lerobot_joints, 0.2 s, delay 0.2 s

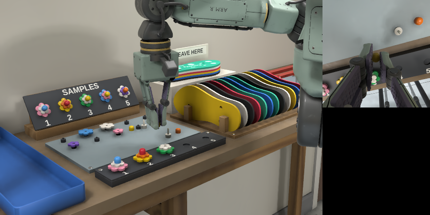R joints 56 104 -73 121 -69 97 -97, 610 52 63, 1 0 -100, -25 -97 0, 10. Torso joints 544. Base. Camera -98 581 357, 76 -58 -29, -61 -79 -3
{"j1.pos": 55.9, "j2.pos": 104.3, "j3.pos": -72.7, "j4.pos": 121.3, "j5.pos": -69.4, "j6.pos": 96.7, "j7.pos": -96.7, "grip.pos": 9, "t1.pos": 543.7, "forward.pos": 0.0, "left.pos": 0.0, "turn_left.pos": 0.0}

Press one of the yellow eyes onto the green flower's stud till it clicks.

{"j1.pos": 56.0, "j2.pos": 105.0, "j3.pos": -70.1, "j4.pos": 129.7, "j5.pos": -66.0, "j6.pos": 94.9, "j7.pos": -88.2, "grip.pos": 6, "t1.pos": 543.7, "forward.pos": 0.0, "left.pos": -0.1, "turn_left.pos": 0.0}
